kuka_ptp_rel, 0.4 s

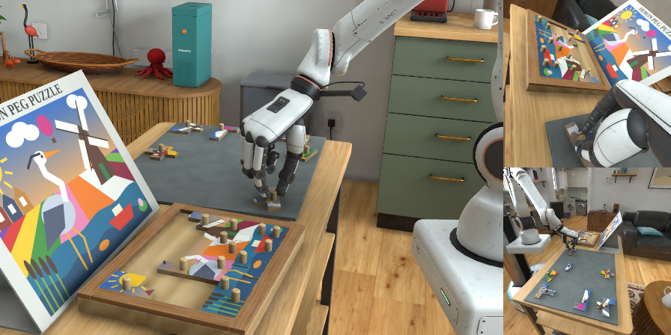R joints 42 2 130 36 56 -123, 452 -173 801, 0 1 -100, 86 50 1, 3, tips 22 49 177, 23 85 178, 9 62 105, -14 57 94, -30 56 85. Torso joints 364. Base. Camera 555 983 1301, -5 -93 -37, -100 4 3

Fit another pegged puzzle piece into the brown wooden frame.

PTP_REL {A1 -0.06, A2 0.11, A3 0.14, A4 0.26, A5 -0.22, A6 -0.16}
GRIP(3.2)
